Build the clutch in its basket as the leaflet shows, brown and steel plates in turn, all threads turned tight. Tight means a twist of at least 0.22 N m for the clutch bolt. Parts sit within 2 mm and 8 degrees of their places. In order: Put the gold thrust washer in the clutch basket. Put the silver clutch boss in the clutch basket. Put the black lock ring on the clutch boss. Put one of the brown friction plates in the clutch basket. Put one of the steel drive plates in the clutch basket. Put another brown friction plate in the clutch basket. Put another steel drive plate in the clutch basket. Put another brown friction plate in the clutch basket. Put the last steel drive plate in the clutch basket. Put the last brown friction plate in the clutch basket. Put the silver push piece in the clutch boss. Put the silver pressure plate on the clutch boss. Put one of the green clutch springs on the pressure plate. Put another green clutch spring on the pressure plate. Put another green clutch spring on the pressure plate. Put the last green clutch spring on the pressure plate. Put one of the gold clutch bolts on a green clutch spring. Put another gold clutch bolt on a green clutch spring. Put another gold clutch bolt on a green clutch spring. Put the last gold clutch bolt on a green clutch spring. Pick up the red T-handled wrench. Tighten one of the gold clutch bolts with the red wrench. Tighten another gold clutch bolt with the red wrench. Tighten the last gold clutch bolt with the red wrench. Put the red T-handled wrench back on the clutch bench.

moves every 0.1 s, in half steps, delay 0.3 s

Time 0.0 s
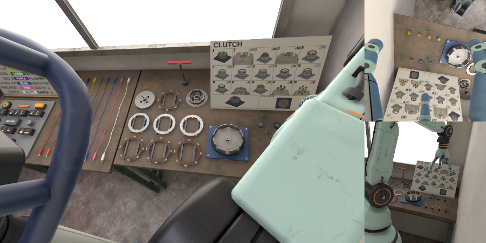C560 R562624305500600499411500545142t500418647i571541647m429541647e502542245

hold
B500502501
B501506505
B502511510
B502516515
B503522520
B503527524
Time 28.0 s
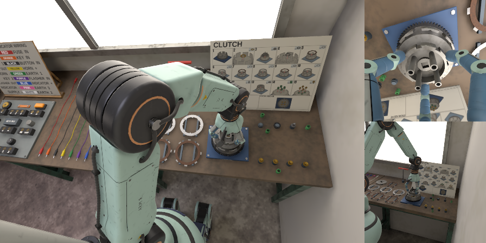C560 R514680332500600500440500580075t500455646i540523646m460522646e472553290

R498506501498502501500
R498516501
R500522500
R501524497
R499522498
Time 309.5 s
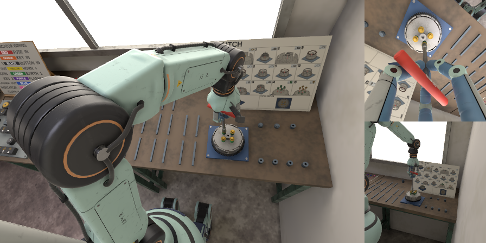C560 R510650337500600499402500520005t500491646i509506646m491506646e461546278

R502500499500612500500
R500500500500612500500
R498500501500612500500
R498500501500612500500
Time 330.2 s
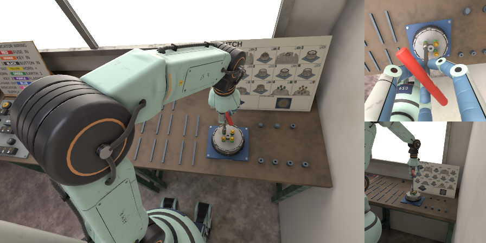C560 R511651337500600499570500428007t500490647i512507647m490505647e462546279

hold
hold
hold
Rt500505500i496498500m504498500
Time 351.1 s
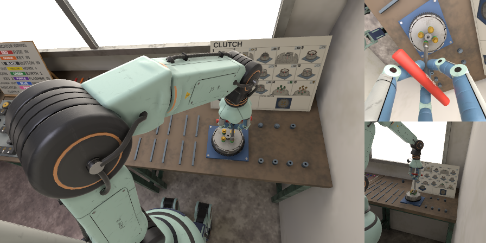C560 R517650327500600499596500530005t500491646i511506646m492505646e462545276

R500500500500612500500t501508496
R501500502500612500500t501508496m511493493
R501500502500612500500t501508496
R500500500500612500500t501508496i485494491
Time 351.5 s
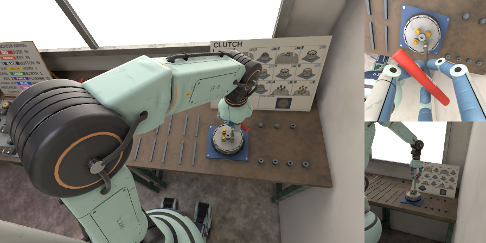C560 R517651328500600499586500448005t500491646i511506646m492505646e462545276

R500500500500612500500t501508496
R500500500500612500500t502509496
R501500502500608500500t502509496
R500500500499590498500t502509496
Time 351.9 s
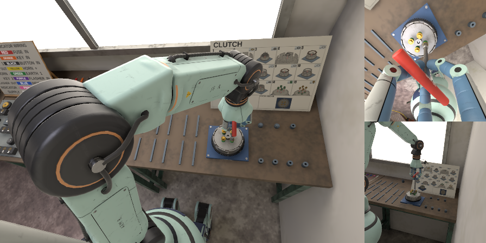C560 R517651328499600499519499402005t500491646i510506646m492505646e462545276

R500498500499564498500t502508496
R500488500500534500500t502508496
R500480500500508500500t502508496
R500484500500484500500t502509496
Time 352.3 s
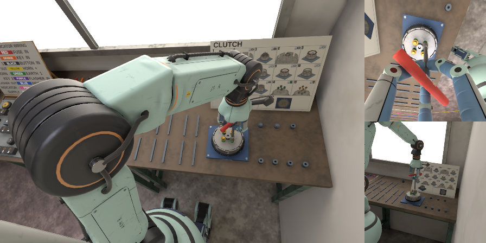C560 R517651328500600499449499414005t500491646i510506646m491505646e462545276

R500492500500464500500t502509496
R500498500500432500500t502509496i486493492
R500500500500404500500t502508495m513495493
R497500499500392500500t501508495i486492492
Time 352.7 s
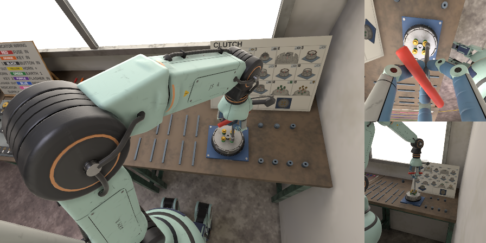C560 R517648328500600499449499414004t500491646i510506645m491504646e461545275

R499500498500390500500t501508495
R500498500500390500500t501508496
R500498500500390500500t501508496
R499498498501388502500t501508496
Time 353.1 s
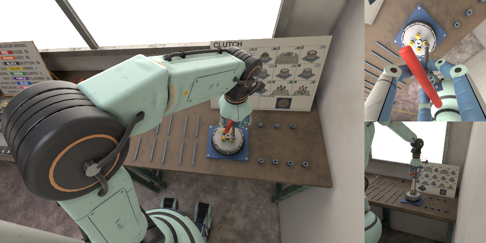C560 R517648328500600499517499401004t500491646i510507646m491504646e461545275

R499500498501388502500t501508496m513496493
R502500499500388500500t501508496
R502500499500388500500t501508496i487491492
R500498500500388500500t501508496
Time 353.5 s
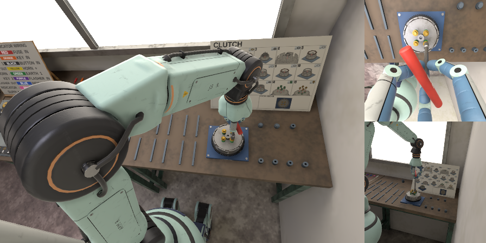C560 R517648328499600500584500446005t500491646i509506646m491504646e461544275

R500498500500388500500t501508496
R502500499500390500500t501508495i486492491
R502500499500390500500t501508495
R502500499500388500500t501508495
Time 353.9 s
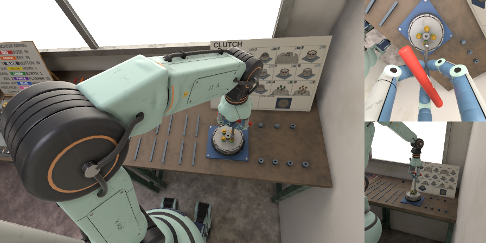C560 R517648328500600499596501527005t500491646i510506646m491504646e461545275

R500498500500388500500t501508496i487492492m514496493
R500498500500390500500
R501498502500390500500
R501500502500388500500
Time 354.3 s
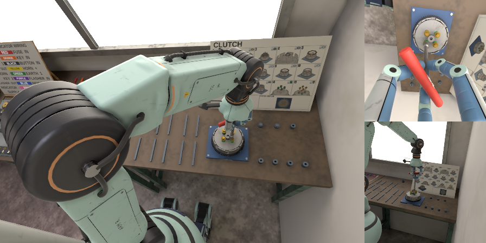C560 R517648327500600500545501589005t500491645i510506646m491504646e461545275

R501500502500388500500
R500498500500388500500
R500498500500388500500
R500500500500390500500
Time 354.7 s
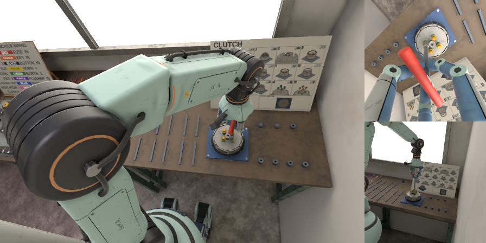C560 R518648328499600500464500593005t500491646i510506646m491504646e461545275

R499500503500392500500
R499498503500412500500
R500498500500436500500
R499500498502466499500
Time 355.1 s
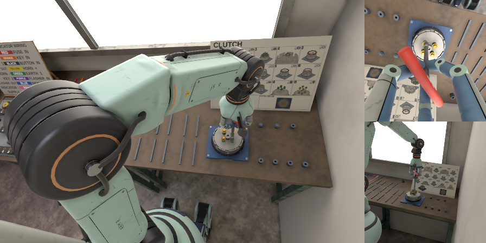C560 R518648328499600499411500546005t500491646i510506646m491504646e462545275

hold
hold
hold
R500500504500498500500
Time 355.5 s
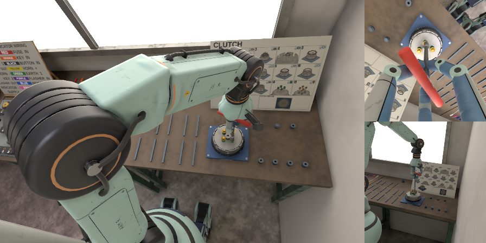C560 R517648328500600500400499498005t500491646i510506646m491504646e462545275

R499502507
hold
R501500502
R500506500t501508496i487491492m514497492
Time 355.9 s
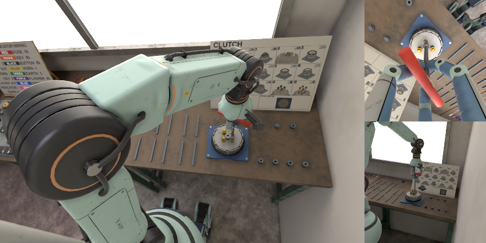C560 R517648328500600500400500497005t500491646i510506646m491504646e461545275

R500512500500502500500
R500510500500514500500
R502506499500532500500t501508496i487493493
R503502496500564500500
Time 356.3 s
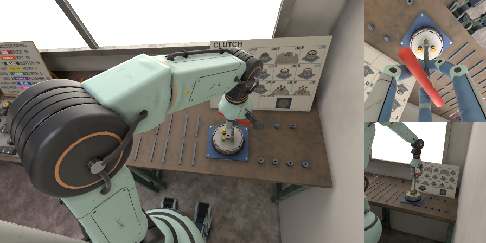C560 R517649329500600500400500497004t500491646i510505646m491504646e462545276

R502502495500594500500
R500500496500610500500
R500500496500612500500
R500500496500612500500
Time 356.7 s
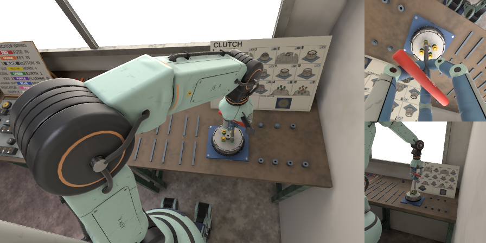C560 R518650328500600500405500532005t500491646i511505646m492505646e462545276

R498500496500612500500t501508496i486493492m512495493
R497500499500612500500t501508496
R498500501500612500500t501508496
R498500501500612500500t501508496
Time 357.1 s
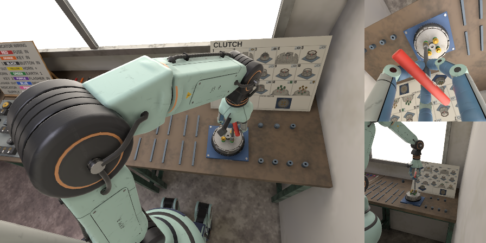C560 R518651327500600500460500592005t500491646i511505646m492505646e462545276

R500500500500614500500t501508496i486494492
R499500498500612500500t501508496m512494493
R498500501500612500500t501508496
R498500501500612500500t501508496
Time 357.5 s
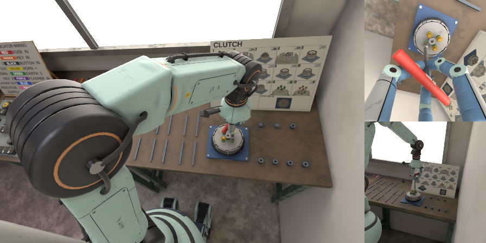C560 R517651328500600499542501591005t500491646i511505646m492505646e462545276

R498500501500612500500t501508496i486494492
R499500503500612500500t502508496
R501500502500612500500t502508496m512494493
R501500502500612500500t502508496
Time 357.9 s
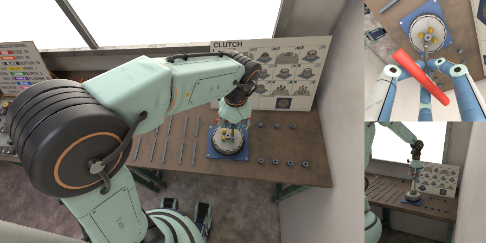C560 R517651328500600499595500530005t500491646i511505646m492505646e462545276

R500500500500612500500t502508496
R500500500500612500500t502508496i485494491
R501500502502612499500t502508496
R501500502502612499500t502508496i486494492
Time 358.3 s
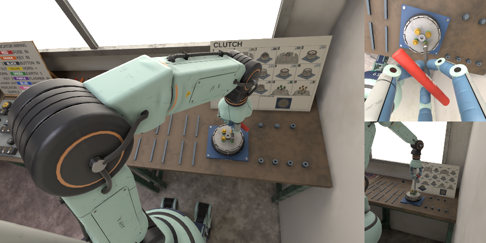C560 R517651328500600499591500458005t500491646i511506646m492505646e462545276

R501500502500612500500t502508496
R502500499500612500500t502508496
R502500499500610500500t502508496
R500500500500588500500t502508496m511494493
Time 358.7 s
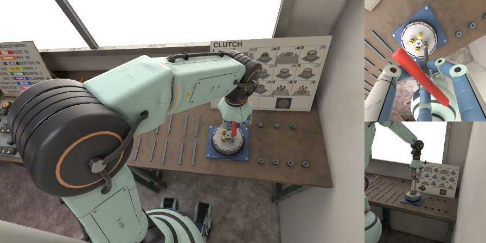C560 R517651328500600500529500404005t500491646i510506646m492505646e462545276

R501498502500564500500t502508496
R500488500500534500500t502508496
R500480500500508500500t502508496i485494491m512494493
R500482500500486500500t502508496i485493491
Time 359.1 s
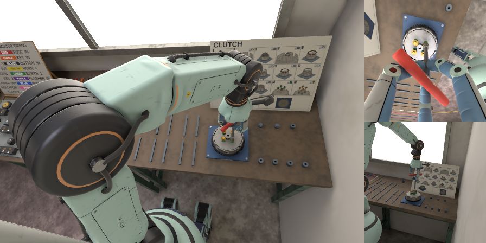C560 R517651328500600499454499411005t500491646i510506646m492505646e462545276

R500492500500464500500t502508496
R500500500500432500500t502508496
R500500500500404500500t502508496
R498498501500392500500t502508496
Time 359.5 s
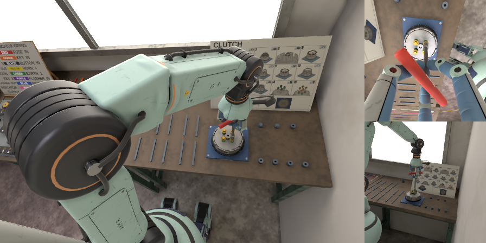C560 R517648328500600499445499416005t500491646i510506646m491505646e462545275

R497498499500388500500t502508496
R499500498500390500500t502508496
R499500498500390500500t502508496
R500500500500388500500t502509496
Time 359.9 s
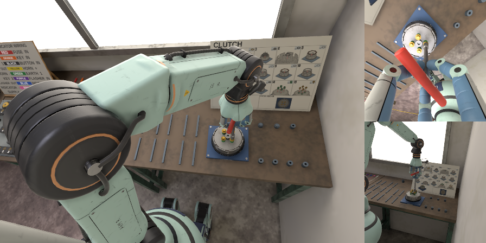C560 R517648328500600499517499401005t500491646i510506646m491504646e461545275

R500498500500388500500t502509496
R499498498500390500500t502508495
R499498498500388500500t502508495
R499500498500388500500t502508495
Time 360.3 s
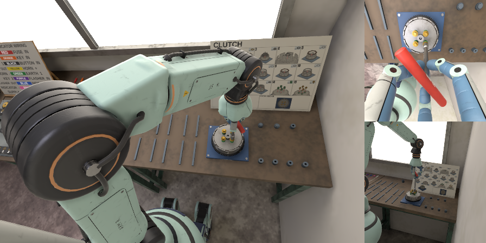C560 R517648328500600499584500446005t500491646i510506646m491504646e461545275

R501500497498388501500t502508496
R502500499498390501500t502508496m512495493
R502500499500390500500t502508496
R502498499500390500500t502508496
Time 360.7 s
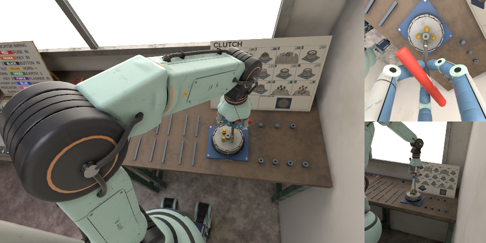C560 R517648328500600500596500526005t500491646i510506646m491504646e461544275

R502498499500388500500t502508496
R500500500500388500500t502508496
R500500500500388500500t502508496
R500498500500388500500t502508496
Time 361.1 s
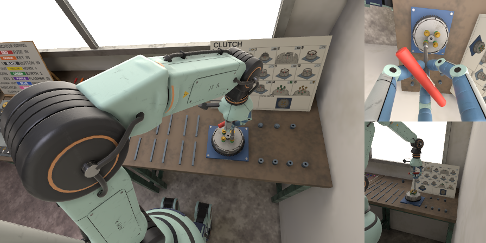C560 R517648327500600499546501589005t500491646i510506646m491504646e461545275

R503498501500388500500t502508496
R503498501500388500500t502508496
R501500502500388500500t502508496
R501500502500390500500t502508496
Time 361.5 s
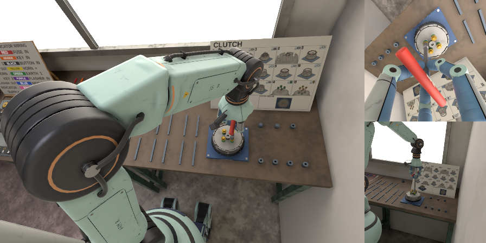C560 R517648327500600500465500594005t500491646i510506646m491504646e461545275

R501498502499392498500t502508496
R500498500499412498500t502508496
R498500501500438500500t502508496
R500500500500466500500t502508496
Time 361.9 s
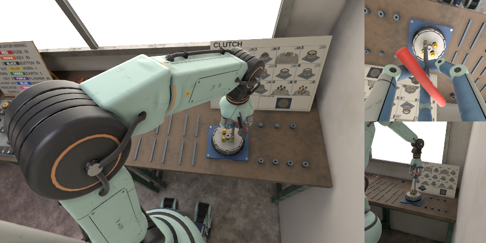C560 R518648328499600499407500537005t500491646i510506646m491504646e462545275

R500498500500488500500t502508496
Rt502508496
Rt502508496
R500500500t502508496
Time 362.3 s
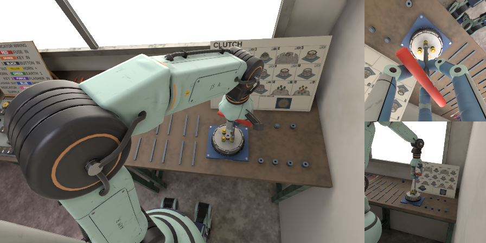C560 R518648328500600499400500498005t500491646i510506646m491504646e462545275

R498502501500502500500t502508496
R498504501500504500500t502508496
R498508501t502508496
R500512500500504500500t502508496m512496493
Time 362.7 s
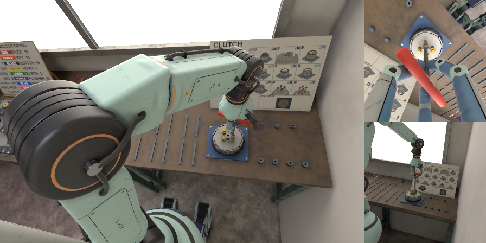C560 R518648328500600499400500498005t500491646i510506646m491504646e462545275

R500510500500514500500t502508496
R500506500500530500500t502508496
R499504498500562500500t502508496i486493491
R501502497500590500500t502508496i486493492
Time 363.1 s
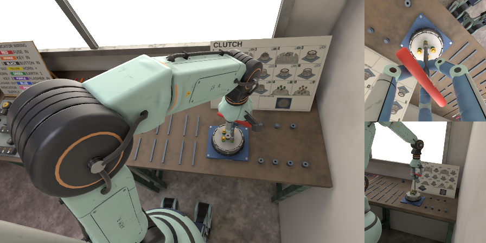C560 R517650328500600499400500500005t500491646i510506646m491504646e462545276

R502500499500604500500t502508496
R502500499500608500500t502508496m512495494
R499502498500608500500t502508496
R499500498500608500500t502508496
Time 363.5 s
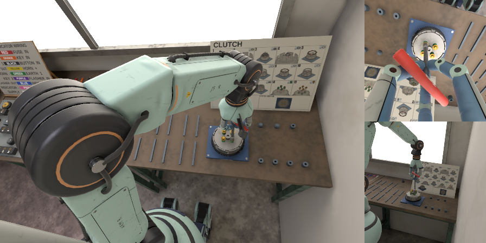C560 R518651328500600499414500551005t500491646i510506646m491505646e462545276

R499500498500606500500t502508496
R499500498500606500500t502508496
R497500499500608500500t502508496
R498500501500608500500t502508496
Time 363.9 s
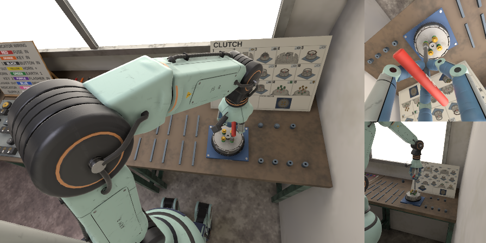C560 R518651328500600499477501597005t500491646i510506646m491505646e462545276

R498500501500608500500t502508496
R500500500500606500500t502508496
R500500500500606500500t502508496m512494493
R498500501502608499500t502508496
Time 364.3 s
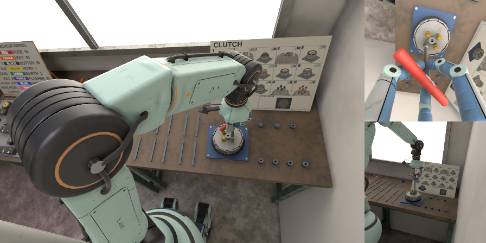C560 R517651327500600499555501584005t500491646i510506646m491505646e462545276

R498500501502606499500t502508496
R498500501500606500500t502508496
R501500502500606500500t502508496i485493491
R501500502500604500500t502508496
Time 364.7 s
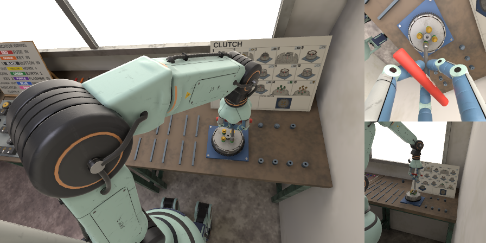C560 R517651328500600499598500519005t500491646i510506646m491505646e462545276

R501500502500586500500t502508496
R500498500500562500500t502508496
R500488500500532500500t502508496
R500480500500508500500t502508496
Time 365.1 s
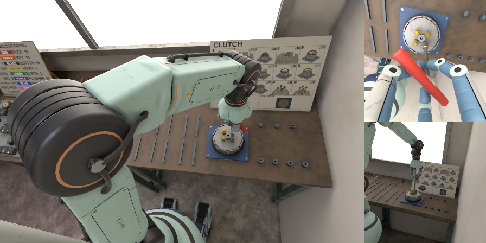C560 R517651328500600499588500452005t500491646i510506646m491505646e462545276

R500484500500484500500t502508496
R500492500500462500500t502508496
R500498500500430500500t502508496
R499500498500400500500t502508496
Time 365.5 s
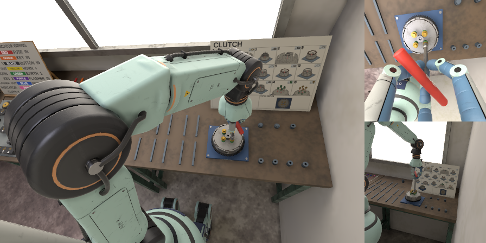C560 R517649328500600499572500431005t500491646i510506646m491504646e462545275

R499500498500386500500t502508496
R499498498500384500500t502508496
R502498499501382502500t502508496
R502500499501384502500t502508496
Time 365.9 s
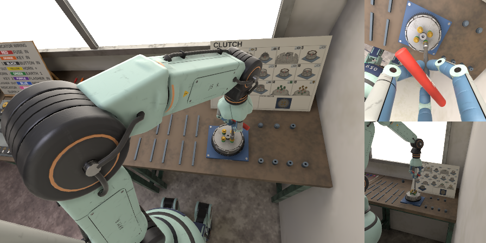C560 R517648328500600499598500482005t500491646i510506646m491504646e461545275

R502500499500384500500t502508496
R501500497500382500500t502508496
R500498500500384500500t502508496
R500498500500384500500t502508496
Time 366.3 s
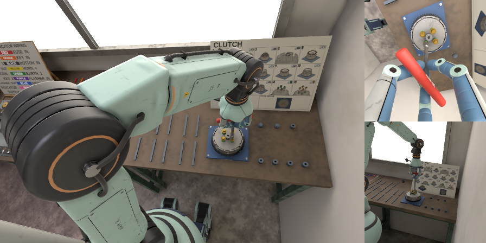C560 R517648327499600500576501564005t500491646i510506646m491504646e461545275

R502500499500384500500t502508496
R503500501500382500500t502508496
R501498502500384500500t502508496
R501498502500384500500t502508496
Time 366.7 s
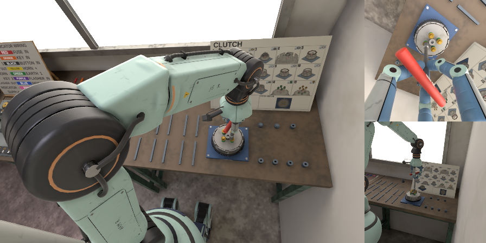C560 R517648327499600500499500600005t500491646i510506646m491504646e461545275

R501500502500382500500t502508496
R501500502500382500500t502508496m513495493
R501498502502382499500t501508496i486492491
R500498500502388499500t501508496
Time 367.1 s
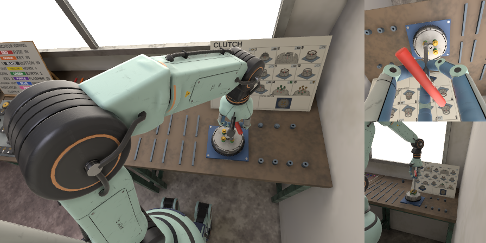C560 R518648328499600499423500564005t500491646i510506646m491504646e462545275

R500500500500408500500t501508496
R500500500500434500500t501508496
R500498500500464500500t501508496
R500498500500488500500t501508496
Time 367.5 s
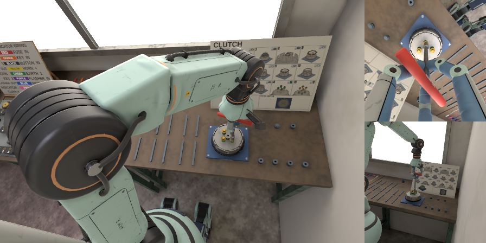C560 R518648328499600500401499485005t500491646i510506646m491504646e462545275

Rt501508496
Rt501508496
Rt501508496
R498502501t501508496
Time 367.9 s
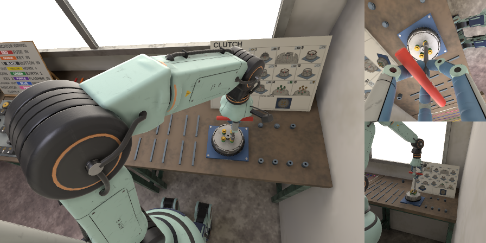C560 R518648328499600499407499462005t500491646i510506646m491504646e462545275

R497502504t501508496
R497502504t501508496
Rt501508496
R499506498t501508496
R499512498t501508496
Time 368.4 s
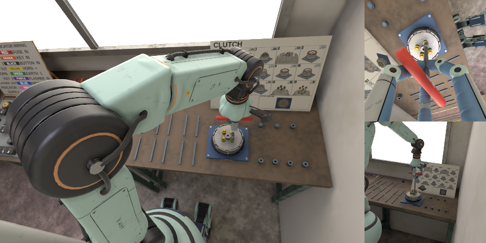C560 R517649328499600499407499462005t500491646i510506646m491504646e462545276

R500510500500512500500t501508496
R502506499500526500500t501508496
R503502496500538500500t501508496
R502500495500544500500t501508496i486493492
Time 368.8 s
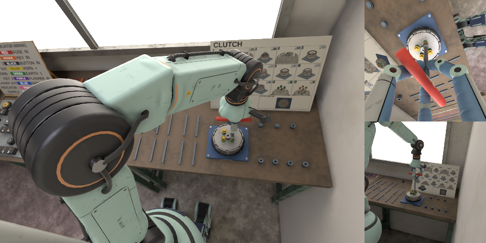C560 R517650328499600499407499463005t500491646i510506646m491504646e462545276

R501500497500530500500t502508496
Rt502508496
Rt502508496
Rt502508496
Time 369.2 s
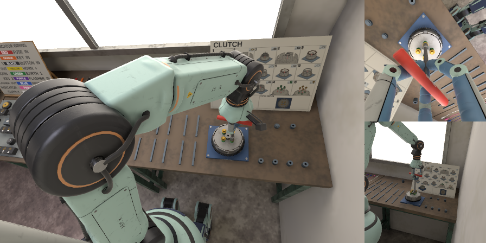C560 R518651328499600499400499490005t500491646i510505646m491505646e462545276

Rt501506497i489495494m509496495
Rt500502499i496498498m503499498
R497498499t500499500i501501500m499501500
R495498503t500497500i503502500m497502500
R494498506500502500500t500495500i504502500m496502500
R493500513500512500500t500487500i510506500m490506500
R492500518500524500500t500490500i507504500
